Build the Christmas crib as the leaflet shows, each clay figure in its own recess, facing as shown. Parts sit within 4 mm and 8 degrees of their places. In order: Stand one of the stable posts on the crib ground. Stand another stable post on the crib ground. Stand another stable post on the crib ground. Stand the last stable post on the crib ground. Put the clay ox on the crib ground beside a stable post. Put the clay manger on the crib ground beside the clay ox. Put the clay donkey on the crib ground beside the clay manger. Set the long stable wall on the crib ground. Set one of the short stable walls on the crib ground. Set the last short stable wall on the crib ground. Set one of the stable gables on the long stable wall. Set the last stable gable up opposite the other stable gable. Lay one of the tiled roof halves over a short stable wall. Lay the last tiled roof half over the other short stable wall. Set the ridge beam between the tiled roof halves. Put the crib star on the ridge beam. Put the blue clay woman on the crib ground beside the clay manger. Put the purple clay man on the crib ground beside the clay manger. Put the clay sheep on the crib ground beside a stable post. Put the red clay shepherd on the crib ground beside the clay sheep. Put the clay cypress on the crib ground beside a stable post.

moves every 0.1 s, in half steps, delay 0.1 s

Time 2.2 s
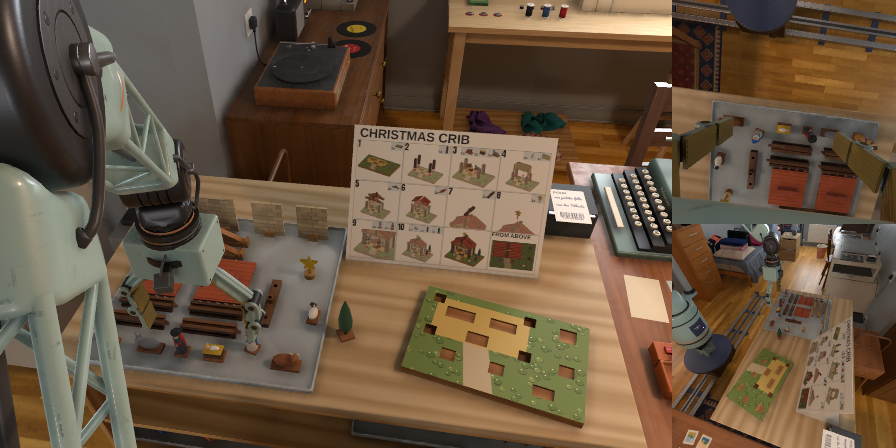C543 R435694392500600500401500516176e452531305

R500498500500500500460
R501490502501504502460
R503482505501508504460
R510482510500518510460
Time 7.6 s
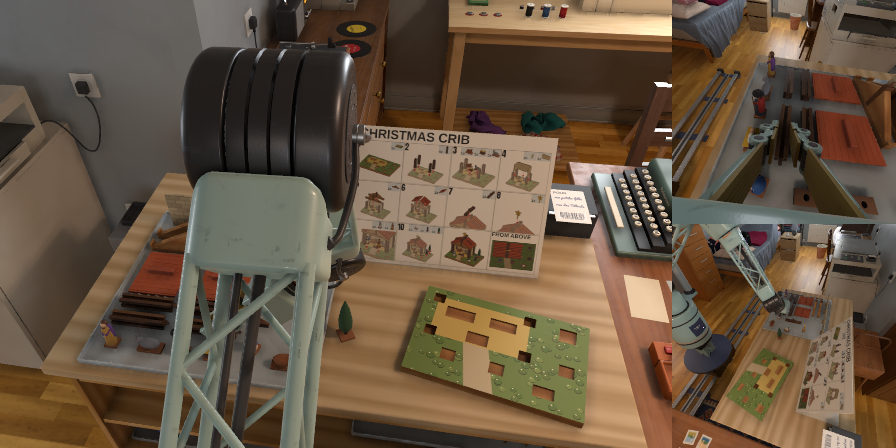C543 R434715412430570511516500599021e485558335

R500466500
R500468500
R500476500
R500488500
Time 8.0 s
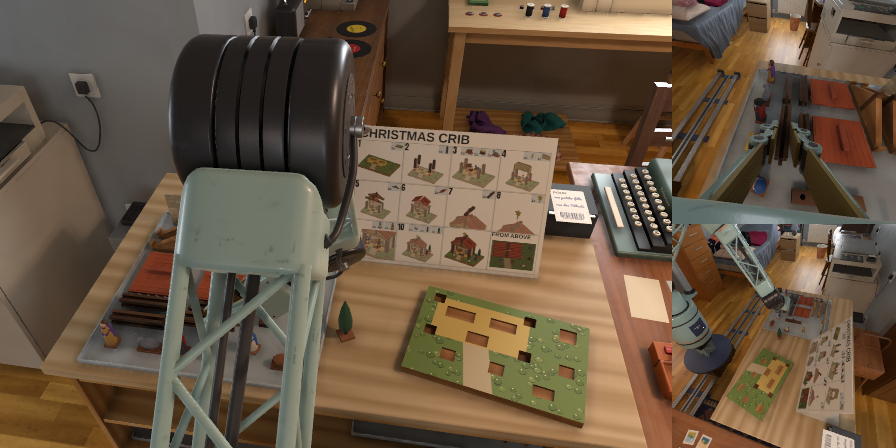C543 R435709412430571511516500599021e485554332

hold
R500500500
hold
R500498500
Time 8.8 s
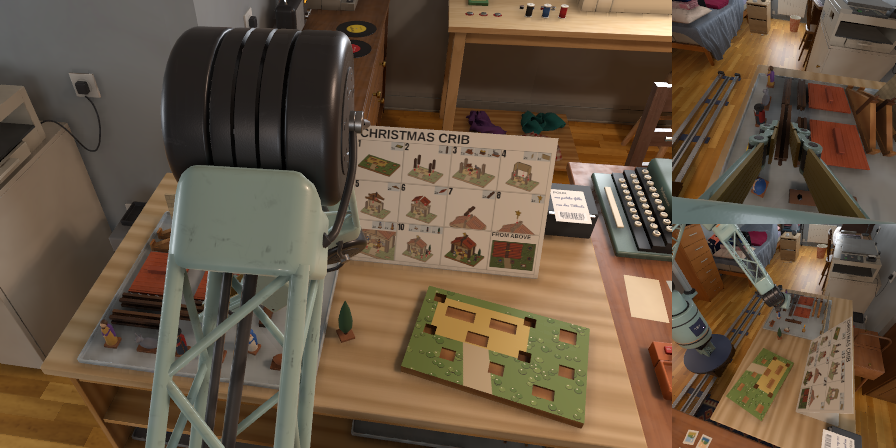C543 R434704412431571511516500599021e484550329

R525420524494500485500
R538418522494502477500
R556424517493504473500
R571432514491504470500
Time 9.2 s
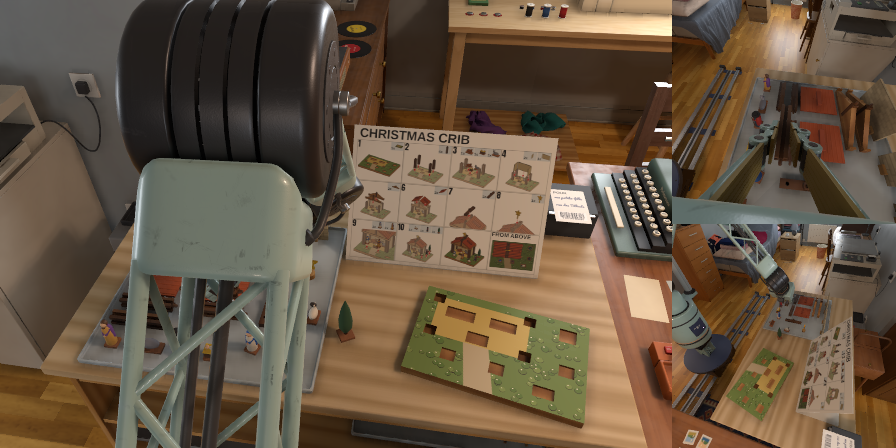C543 R439689416438578509517502599021e482544322

R587444509489504466500
R598452504489504464500
R605460499489504461500
R610466496489504461500
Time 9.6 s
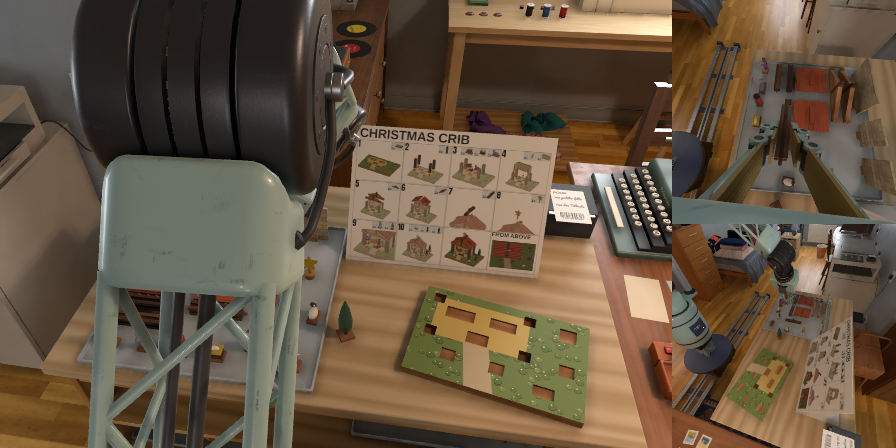C543 R459675418459591504521505598021e481536314

R611478495489504461500
R613482494489504461500
R613488494488504459500
R615492492490504458500
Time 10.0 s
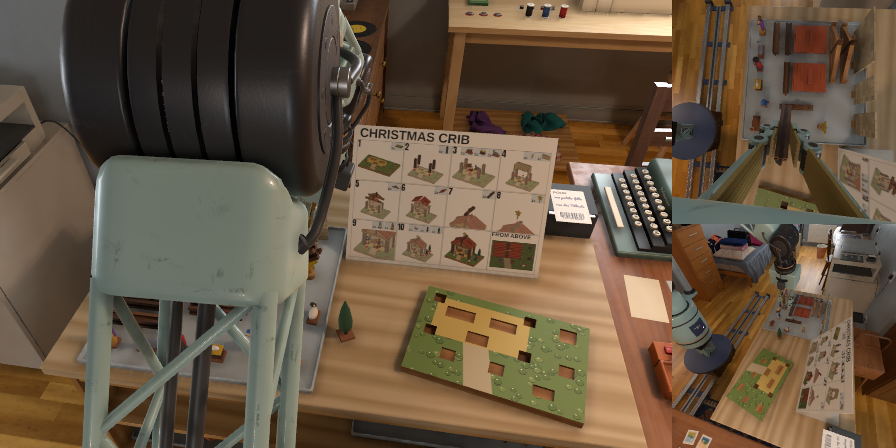C543 R478671417480598500525505597021e482535313

R615498492490504458500
R614502491490504458500
R613510494490504458500
R613514494490504458500
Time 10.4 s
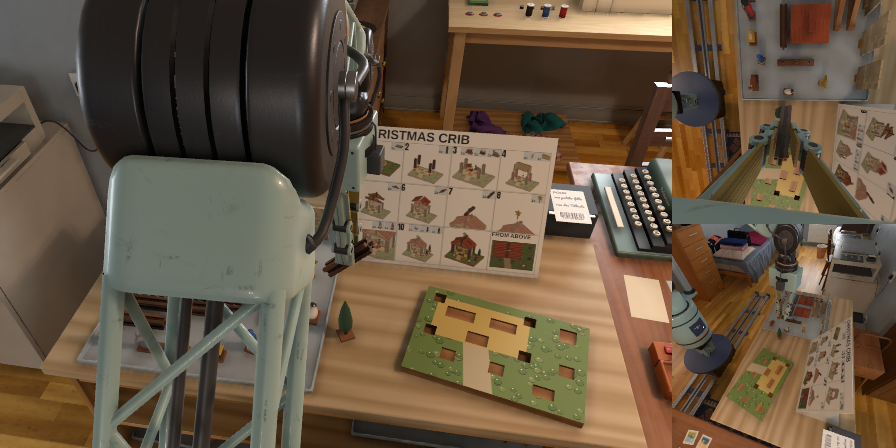C543 R505669416509599493530505595021e484538316

R613518494493504459500
R612522492493504459500
R610528493493502459500
R610532496493502459500
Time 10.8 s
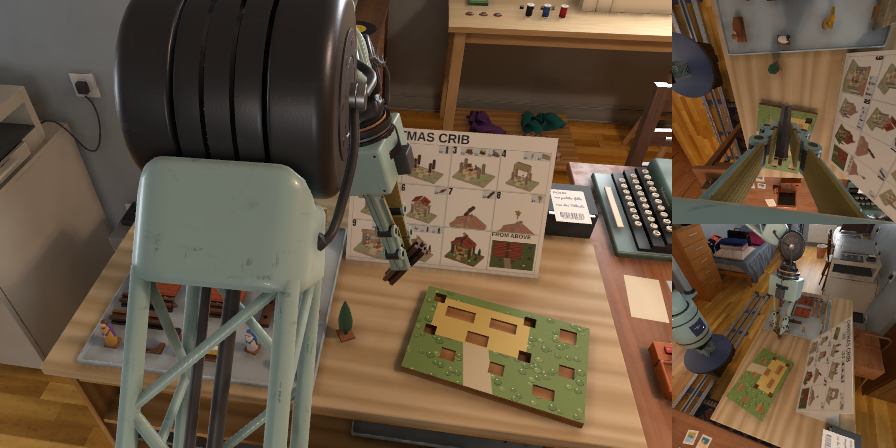C543 R525672415530595488534502594021e485542320

R610538496493502459500
R607540495494502457500
R607544495494502457500
R605546497494502457500
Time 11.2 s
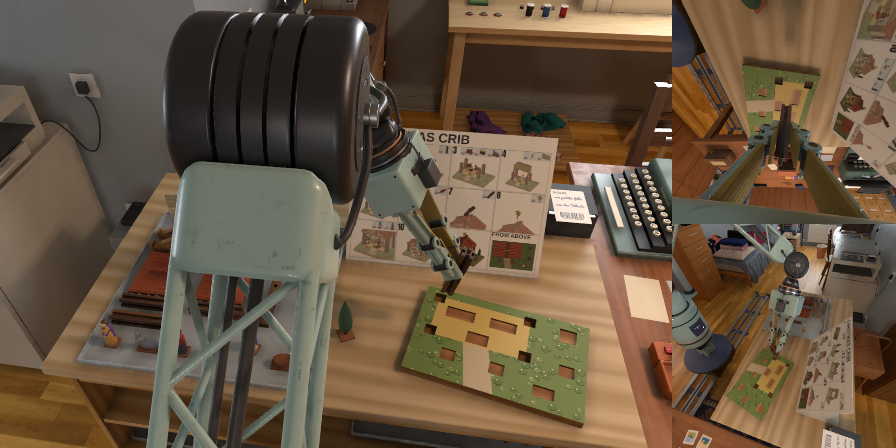C543 R548679414553583482536497593021e487550328

R604550498495502462500
R599554498494500467500
R591554497495498476500
R581552497498498484500
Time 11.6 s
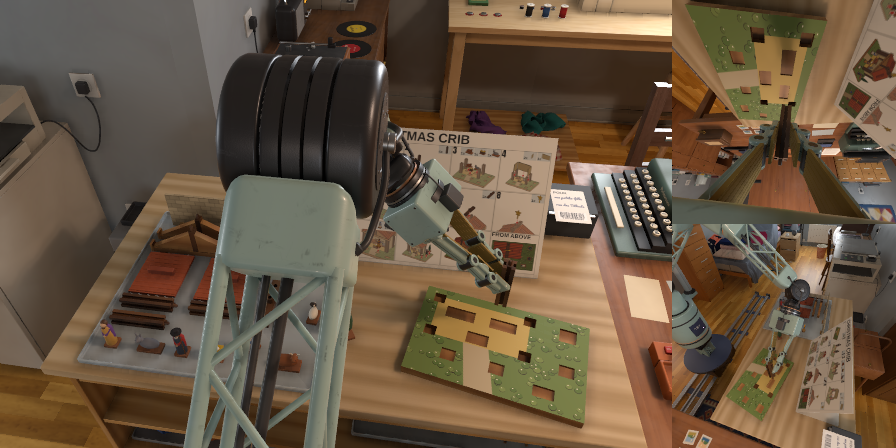C543 R571689414572566478536491593021e494565340

R562544498
R542540500
R520534498
R509528496
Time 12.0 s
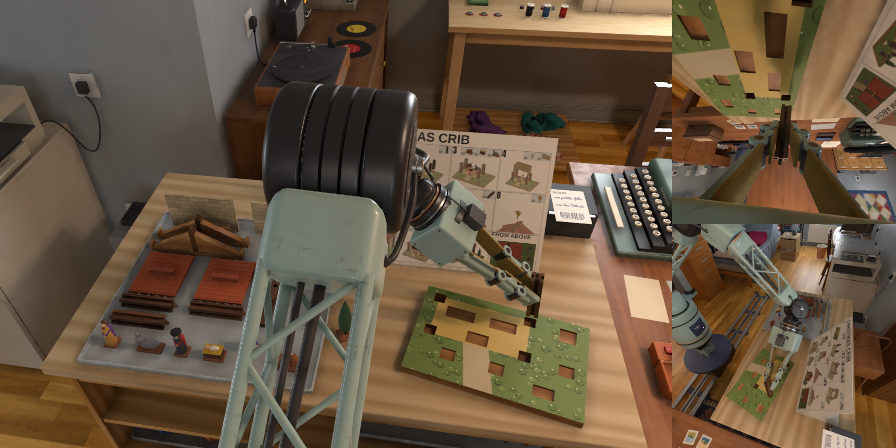C543 R582696414576562478536489593021e499570343

R500516497
hold
hold
hold
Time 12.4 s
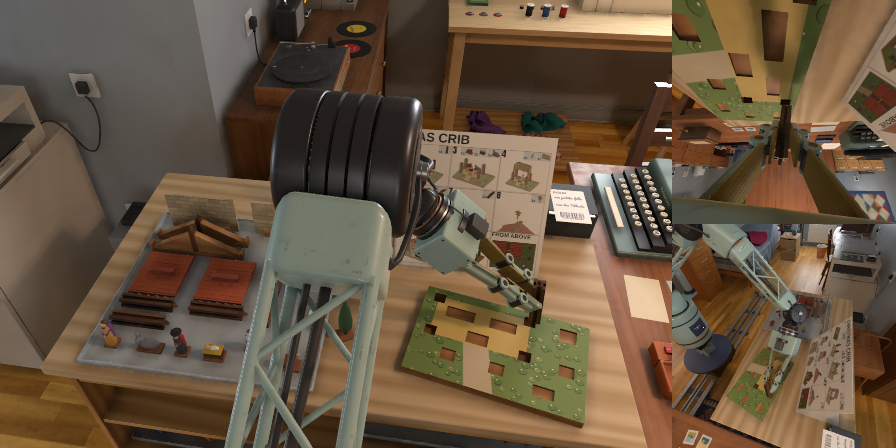C543 R584700414576561479535489593021e499572344

hold
R496502501
R492504503500502503500
R494506502
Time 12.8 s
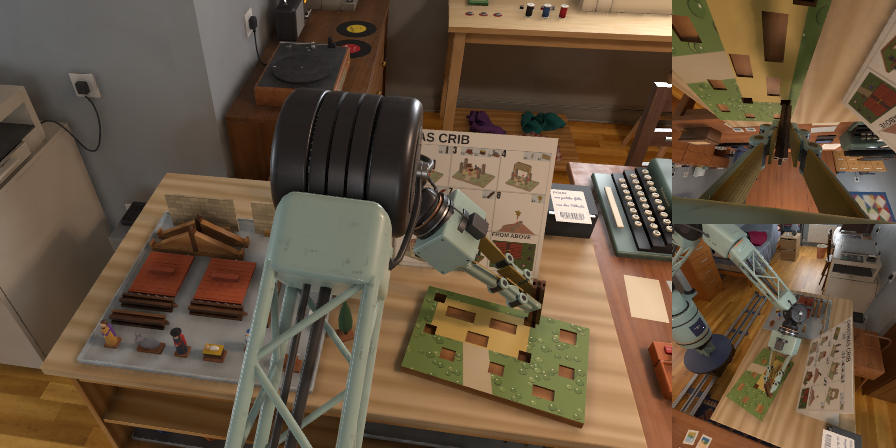C543 R583700414575562478535489593021e499572344

R497508500
R500510500
R500510500
R499506498
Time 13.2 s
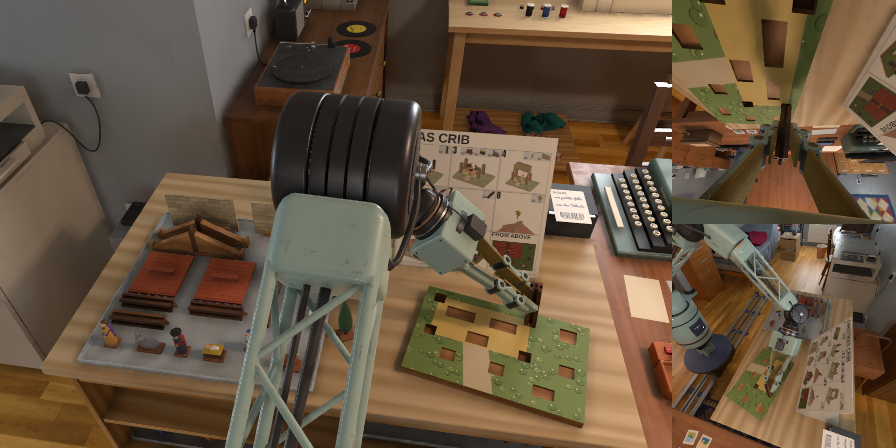C543 R582702414575563478536490593021e499573345

R496502498
R493502497
hold
R498502501497500507500
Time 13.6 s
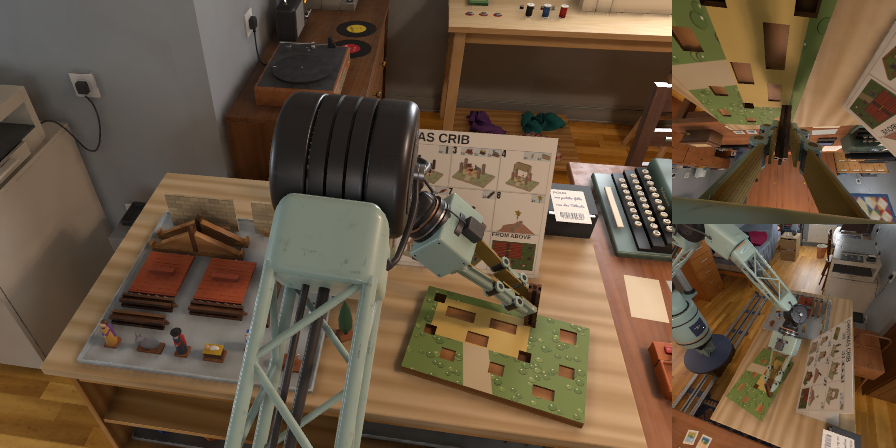C543 R582703414576562478536489593021e499573345

R504502502494500516500
R508504504494502519500
R510504503495500513500
R508506501496498508500
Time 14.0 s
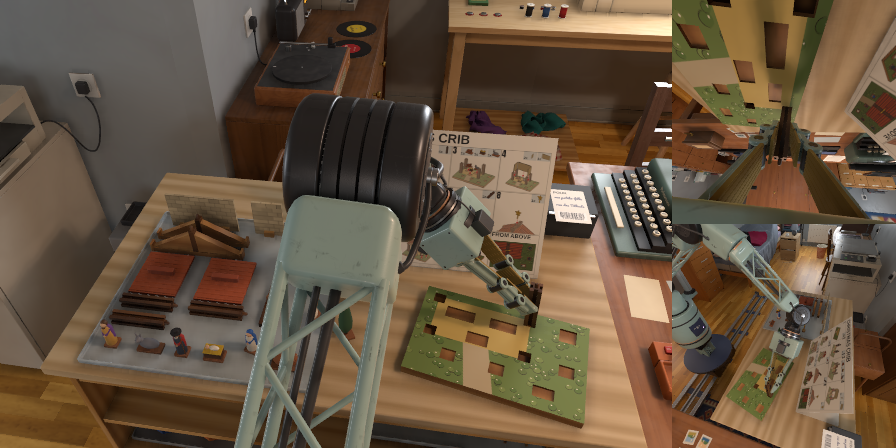C543 R583703415568569474537497593021e503574345

R508506501497498507500
R507506503497500507500
R504510502
R503508500
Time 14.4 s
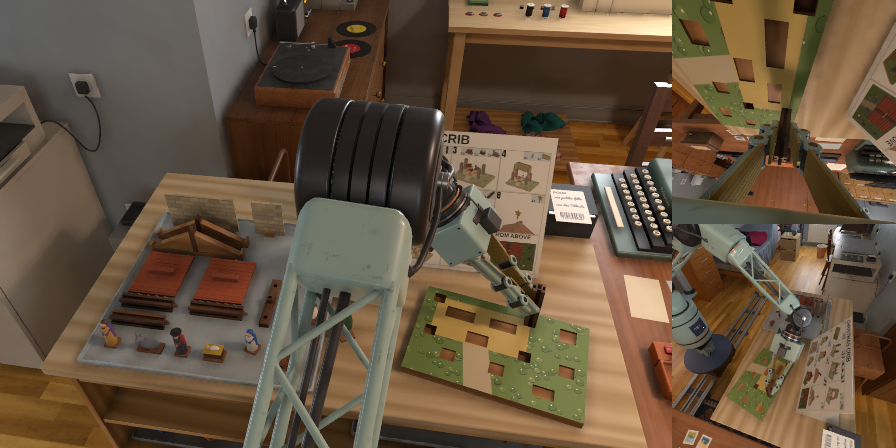C543 R584704415565571473537501593021e505575345

hold
R500502500
hold
R500502500500500500512
hold
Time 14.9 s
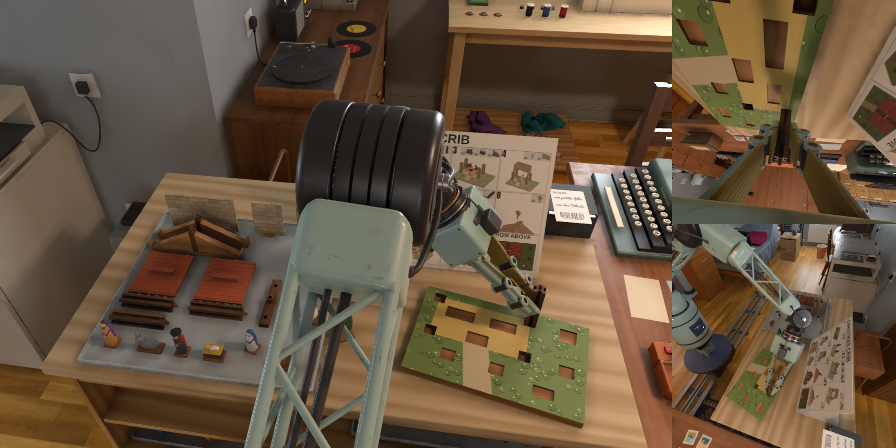C543 R584705415565571473537501593021e505576345

hold
hold
hold
R492492503
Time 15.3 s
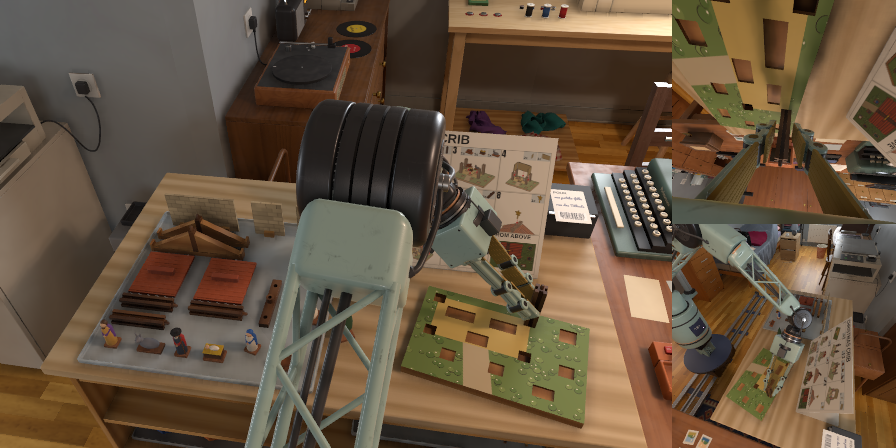C543 R584705415565571473537501593033e505576345

R481480508
R464462515
R451448520
R433442523501500504500
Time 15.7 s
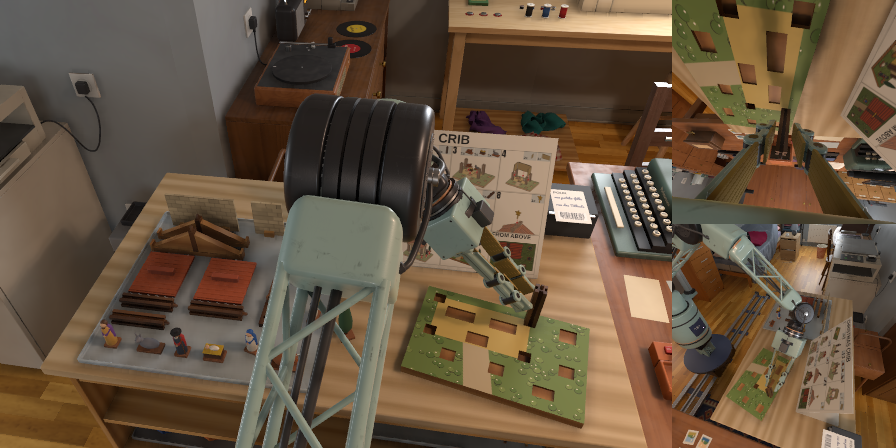C543 R579700417566571474537500593033e502574345

R419442523503500510500
R406452520504500519500
R397470517504498529500
R390486514507498537500
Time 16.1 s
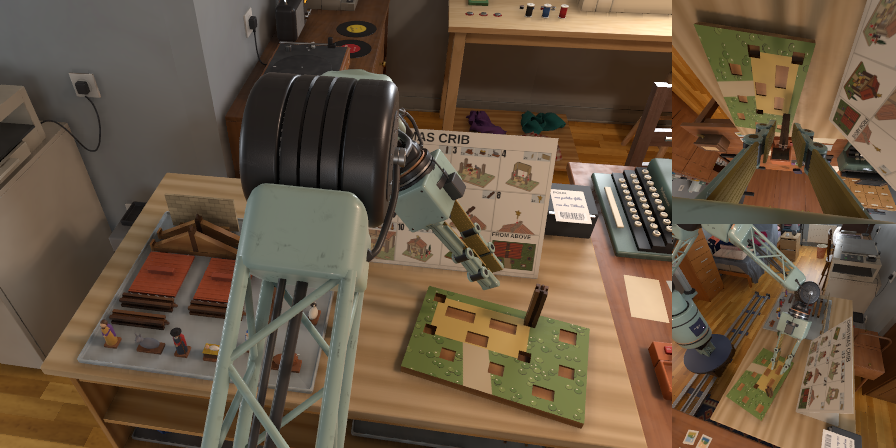C543 R562689421559577476536502593033e494567341

R388498511508498539500
R386504509509498540500
R386510512507498541500
R386512512508498543500
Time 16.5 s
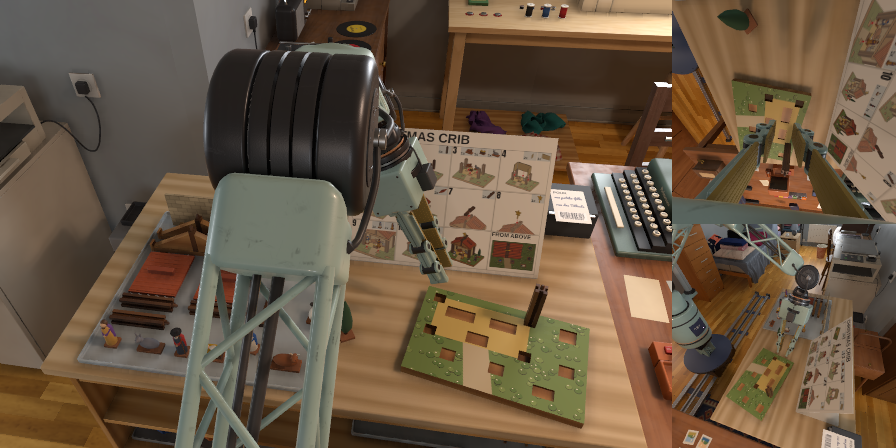C543 R536689424537591482532506595033e489558335

R384512516508498543500
R387508516510498542500
R386506519511498544500
R387506516511498544500
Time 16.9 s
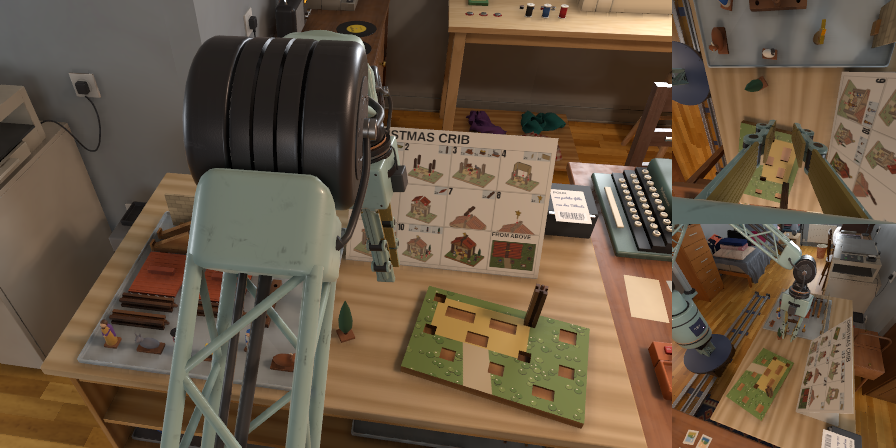C543 R512690427512599489528508596033e487554332

R386506515511498544500
R384504513511498544500
R386500509511498544500
R385500503513498542500
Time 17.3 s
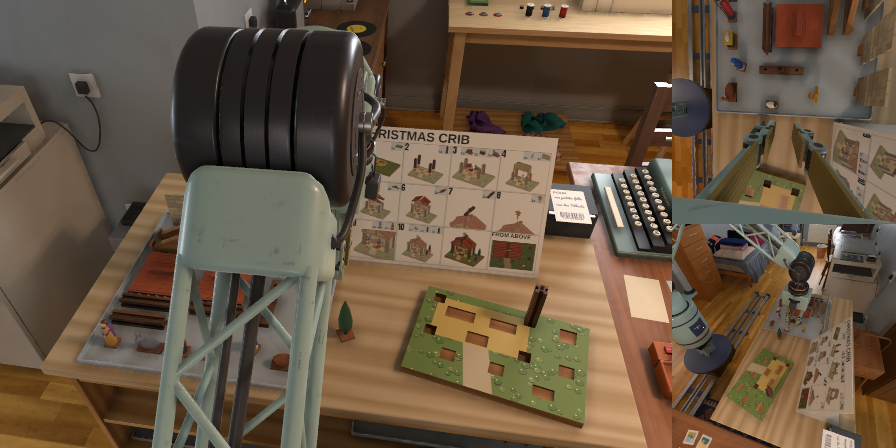C543 R489691430486599495524508597033e486552330

R384498499513496542500
R385498493513496542500
R388500486513498542500
R387500479513498542500
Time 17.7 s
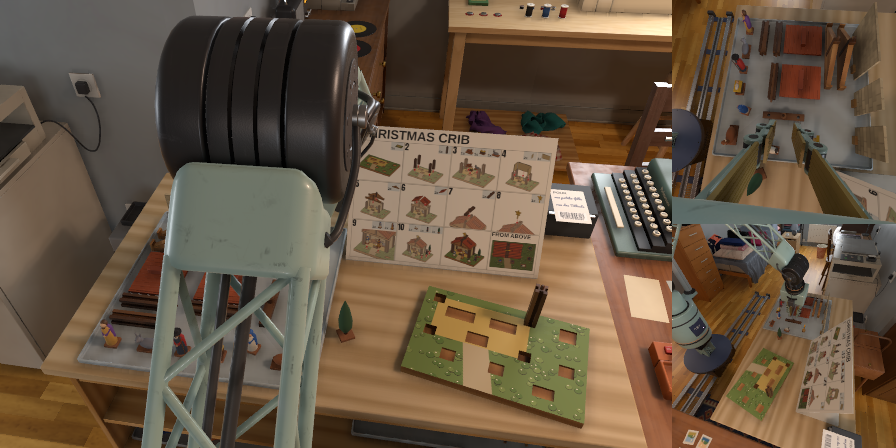C543 R465691428461592503519505598033e485549327

R388498474513498542500
R390502470512498541500
R392506469512498538500
R392512469510498532500
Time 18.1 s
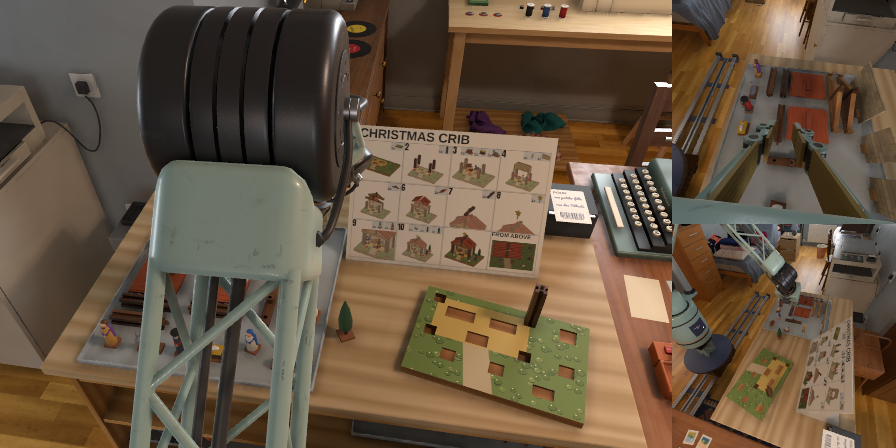C543 R442691422439579510517501599033e483547326

R394520467507498524500
R394530472503498515500
R398540477
R406550485
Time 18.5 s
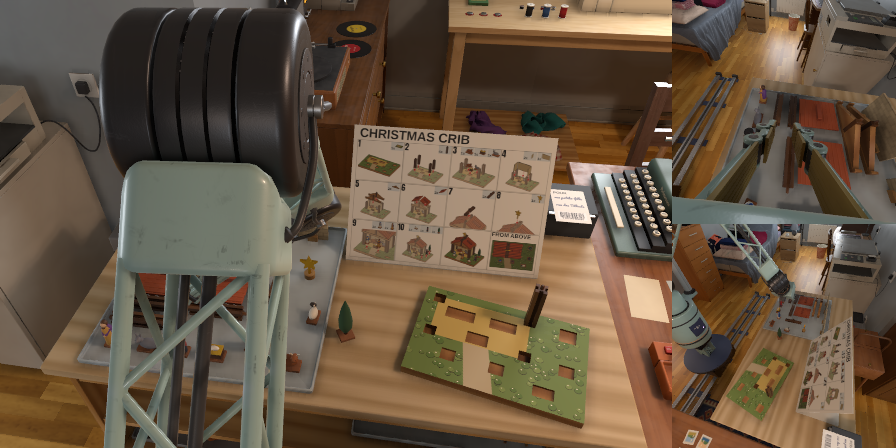C543 R423695417431572512516499599033e478548327

R421552492500500503500
R441548500
R460538502
R478522503
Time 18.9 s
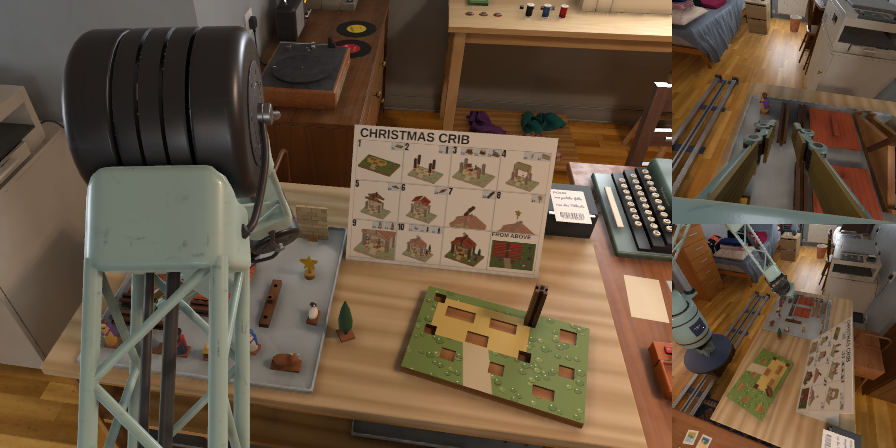C543 R408705416431571511516500599033e468552332

hold
hold
hold
R491512501
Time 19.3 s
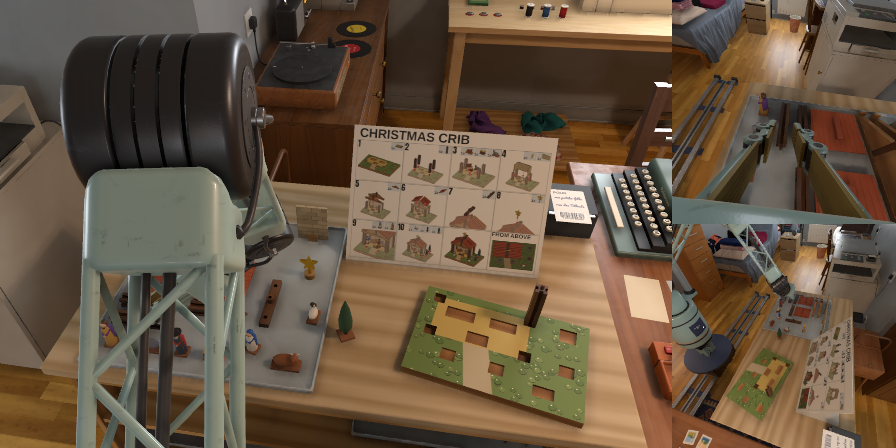C543 R406707416430571511516500599033e467554333

R480522502
R466534504
R465534505
R472530505
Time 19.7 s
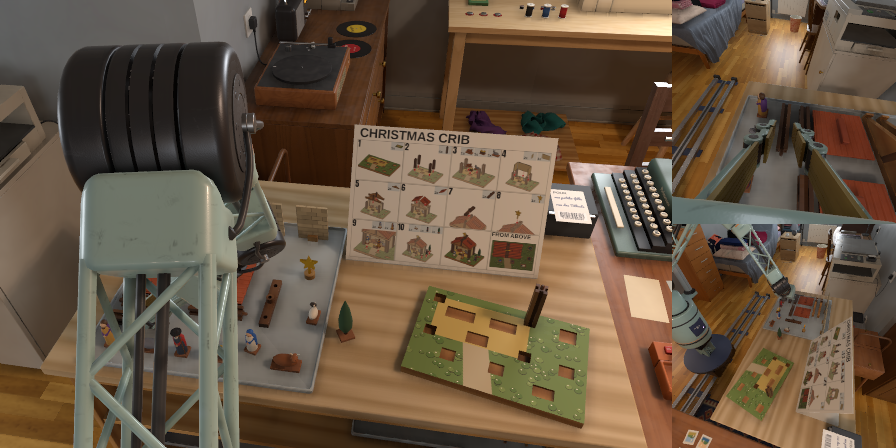C543 R400713417430571511516500599033e463558337

R482520503
R490508500
R494504502
R496504501501500502467
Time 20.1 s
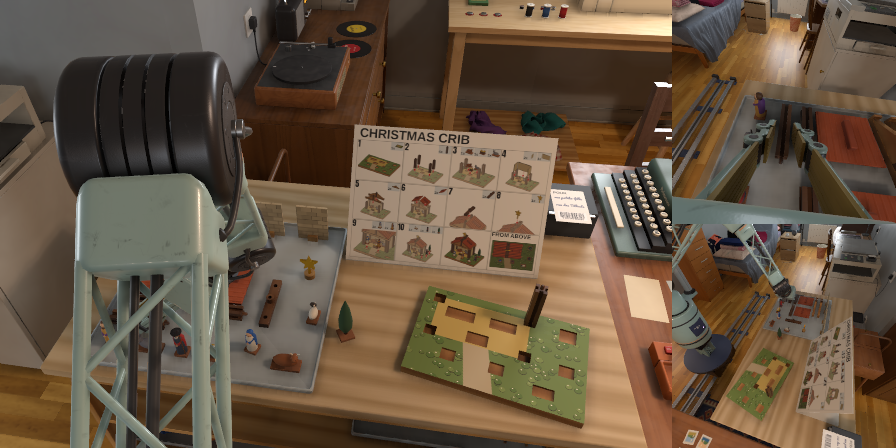C543 R398715417430571511516500599033e461560338

hold
hold
hold
hold
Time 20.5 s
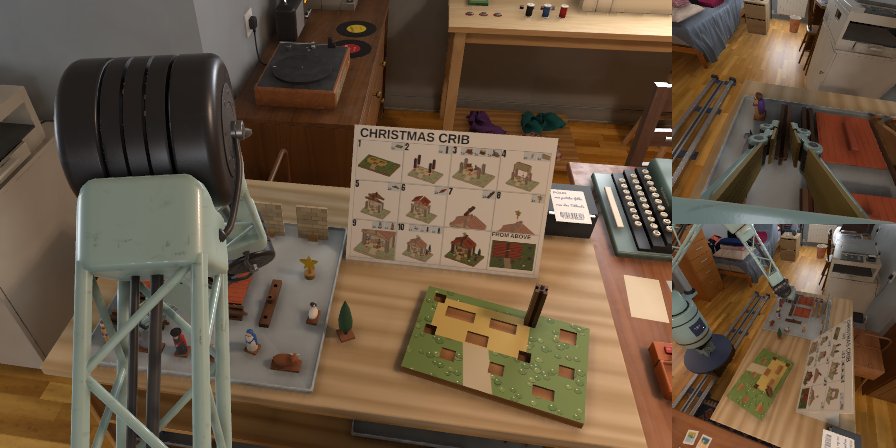C543 R397716417430570512516500599021e461561338

hold
R500496500
R500488500
R500478500
R500468500
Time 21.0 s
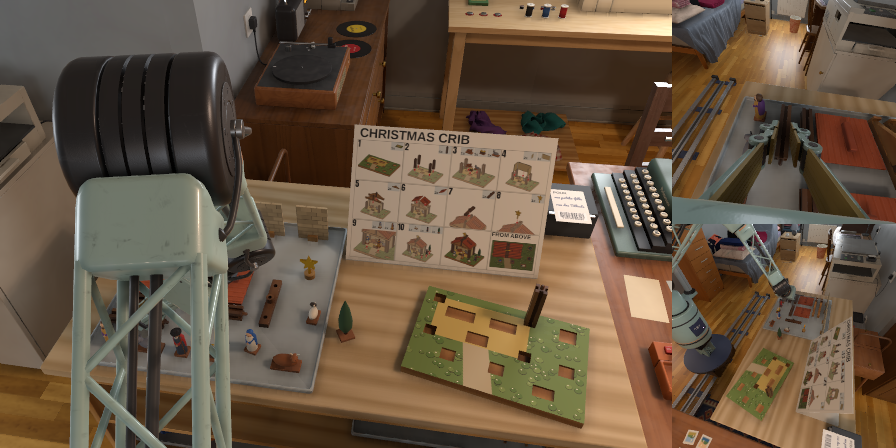C543 R397714417430570512516500599021e461560338

R500466500
R500472500
R500484500
hold
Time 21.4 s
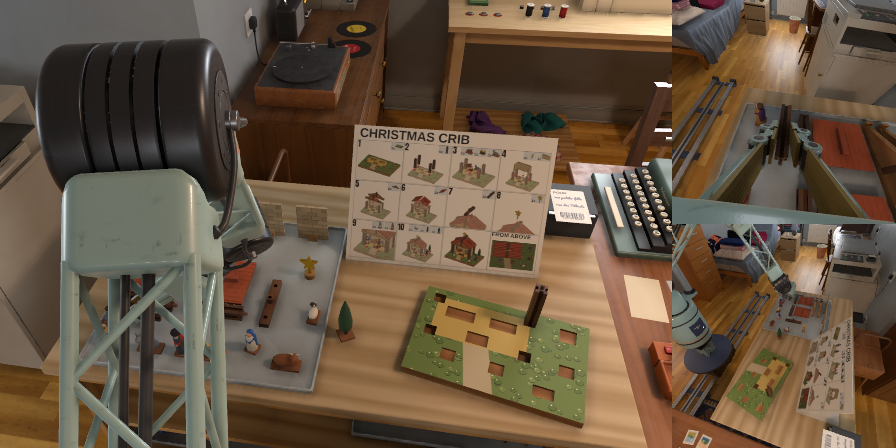C543 R397708417430571512516500599021e461556335

R501498502
hold
hold
R503490500
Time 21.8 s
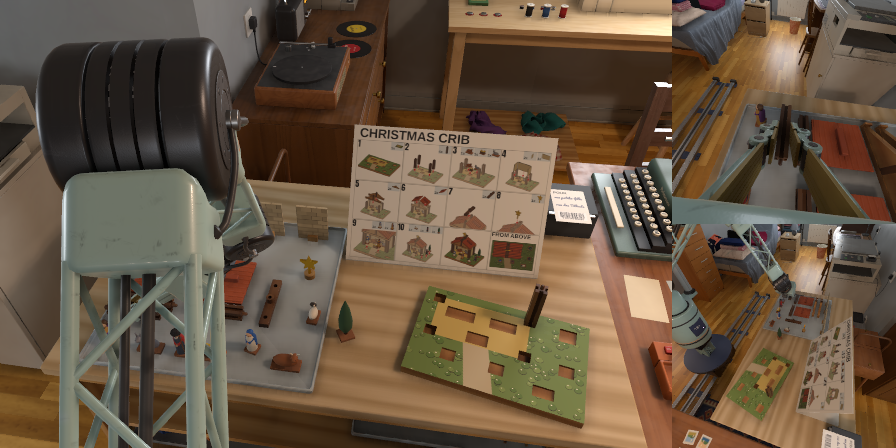C543 R398708417430570511516500599021e462556334

R510478500
R526472502
R544472503
R568472503
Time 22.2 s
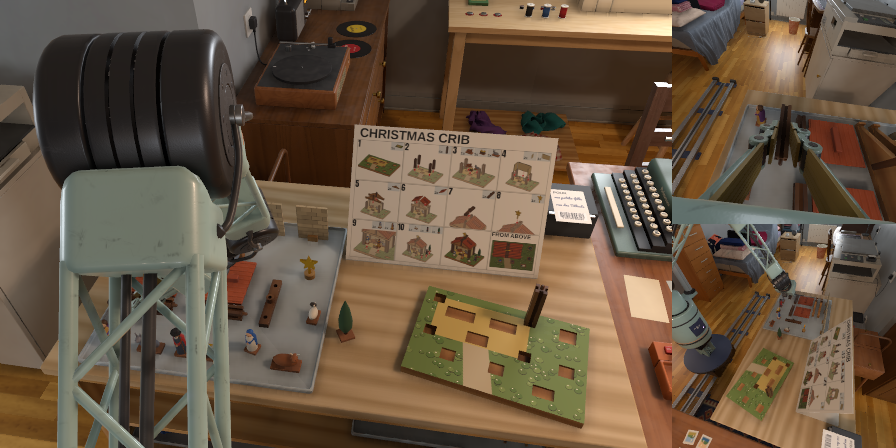C543 R402703418430571512516499599021e465553332

R591468504
R608470507
R613474508
R616478508497500495500
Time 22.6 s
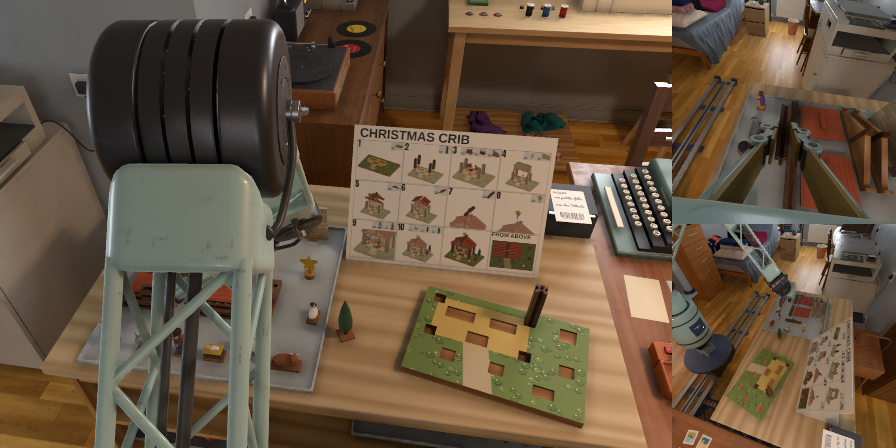C543 R420697419430570512516499599021e474550330

R616480508496500491500
R615482510493500483500
R616482508490500475500
R616480508487500468500
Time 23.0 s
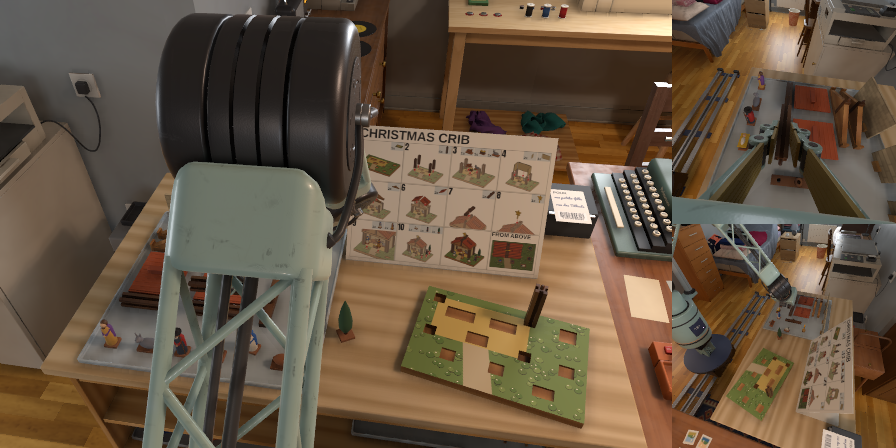C543 R444693421435575510516501599021e486549327

R617480510486502463500
R617482513487502460500
R616484511487502460500
R616484511486500459500
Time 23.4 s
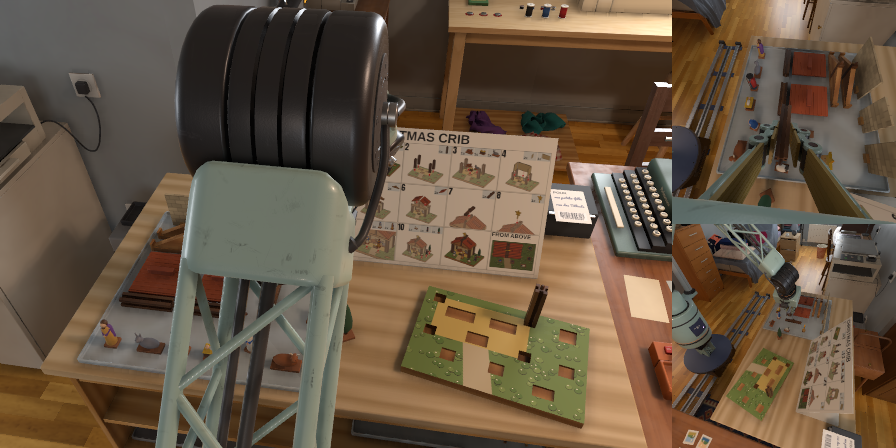C543 R468689422453588503518506598021e490547325

R617484510486502459500
R619486509487502460500
R619488506487502460500
R618492500487502460500
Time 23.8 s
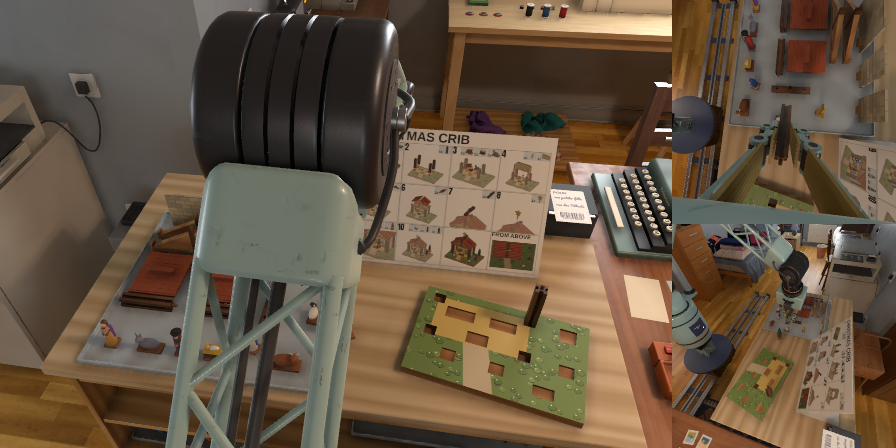C543 R496685424480598493522511597021e492549326

R616494494487502458500
R617498486487500458500
R617502481487500458500
R616508474488502459500
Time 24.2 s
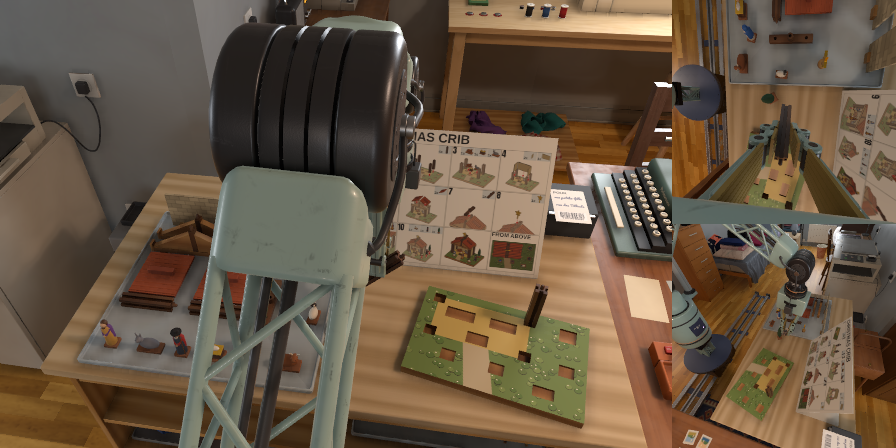C543 R520685422505599485526513596021e494552329

R613508466488502459500
R612512460488500459500
R609514457487500458500
R609518453487500458500
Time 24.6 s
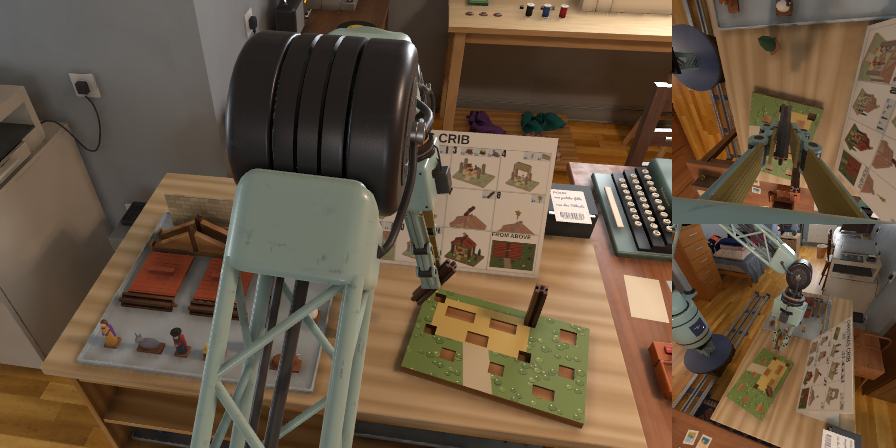C543 R543687414529593478531513594021e496554330

R607520451488500459500
R605522448488500462500
R601524448490500465500
R590524454493500476500
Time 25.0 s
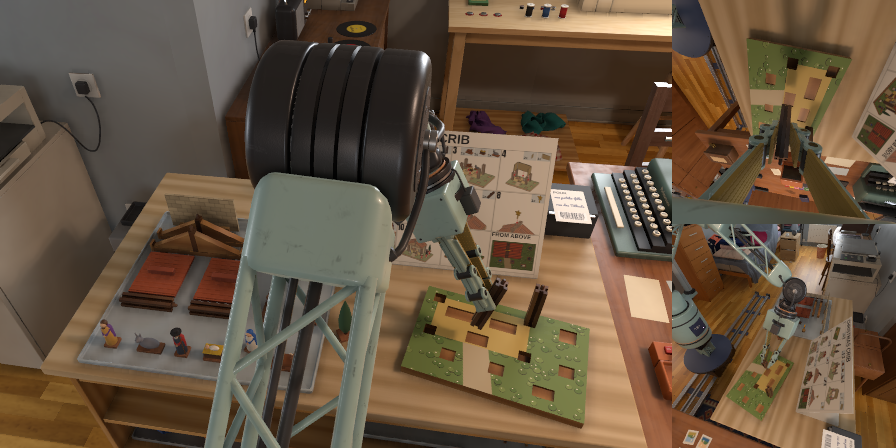C543 R565691404550582471535512593021e499557332

R578524457496500483500
R559522468
R538522478
R519522489
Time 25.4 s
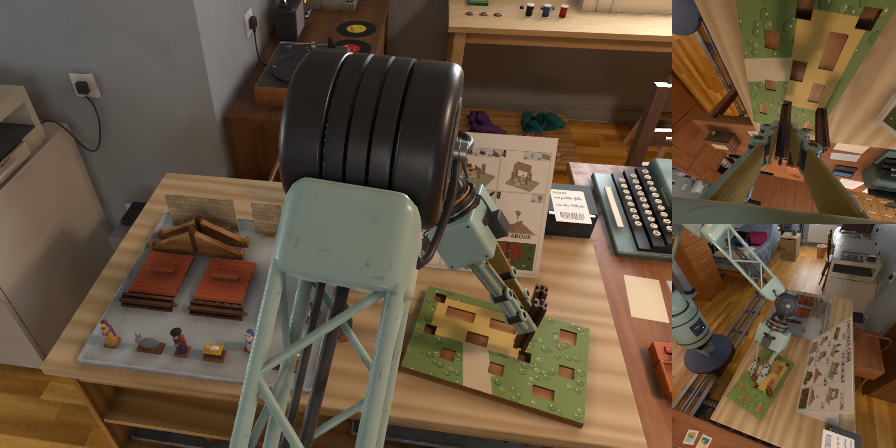C543 R577695397555578470536511593021e504558332

R507522495
R499514498
hold
hold
